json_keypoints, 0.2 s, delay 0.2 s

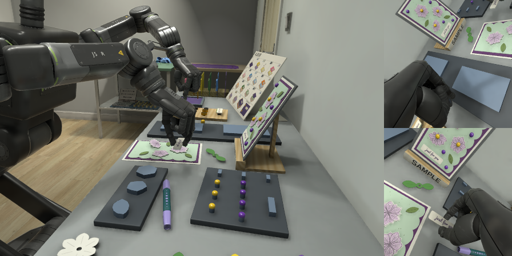R 537 -187 74, 1 0 -100, 100 0 1, 5, tips 16 33 125, 16 61 126, 7 44 66, -10 42 59, -22 41 53. L 503 137 113, 0 -1 -100, -82 57 0, 0, tips 21 -44 80, 18 -46 124, 7 -44 75, -10 -40 66, -22 -39 60. Base. Camera 644 -815 325, -11 94 -32, 99 13 3
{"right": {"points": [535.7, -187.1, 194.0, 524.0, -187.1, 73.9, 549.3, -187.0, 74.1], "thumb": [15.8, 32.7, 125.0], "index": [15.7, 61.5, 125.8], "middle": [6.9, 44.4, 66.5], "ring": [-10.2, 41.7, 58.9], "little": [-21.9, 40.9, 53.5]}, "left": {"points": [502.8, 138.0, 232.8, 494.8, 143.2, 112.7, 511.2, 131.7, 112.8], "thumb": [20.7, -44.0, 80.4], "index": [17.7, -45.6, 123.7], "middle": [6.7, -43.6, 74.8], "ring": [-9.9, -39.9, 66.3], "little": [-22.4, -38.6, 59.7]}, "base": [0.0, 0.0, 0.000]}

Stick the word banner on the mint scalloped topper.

{"right": {"points": [457.4, -124.7, 193.9, 447.6, -124.9, 73.9, 467.5, -124.3, 73.9], "thumb": [16.1, 38.7, 123.6], "index": [16.6, 55.1, 124.1], "middle": [6.9, 44.5, 66.5], "ring": [-10.4, 41.1, 59.4], "little": [-21.5, 41.0, 53.4]}, "left": {"points": [502.8, 138.3, 232.9, 494.7, 143.3, 112.8, 511.1, 131.8, 112.9], "thumb": [20.7, -44.5, 80.5], "index": [17.3, -47.6, 124.3], "middle": [6.7, -43.7, 74.9], "ring": [-9.9, -39.8, 66.3], "little": [-22.4, -38.3, 59.5]}, "base": [0.0, 0.2, 0.000]}
